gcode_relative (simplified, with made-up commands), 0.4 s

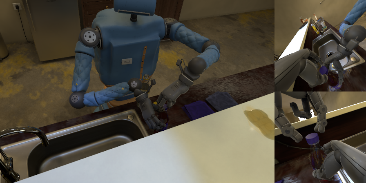R 572 -29 118, 42 66 -62, 84 -54 0, 49, tips 16 13 124, 26 78 124, 6 81 124, -15 77 121. L 567 -32 234, -1 0 -100, -20 98 0, 36, tips 21 -22 123, 26 -76 125, 6 -73 124, -13 -42 59. Camera 1040 -462 923, -61 35 -71, 41 91 10

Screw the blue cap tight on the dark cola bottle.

T1 G91 G1 X-0.3 Y-0.7 Z4.3 A0.0 B0.0 C0.0 S34.8
T1 M100 (ring) 0.0 1.0 0.6
T2 G91 G1 X-3.2 Y1.2 Z42.1 A-0.4 B0.3 C1.0 S46.4
T2 M100 (thumb) -1.0 0.5 0.0
T2 M100 (index) -0.6 2.3 0.0
T2 M100 (ring) 0.3 1.2 3.9
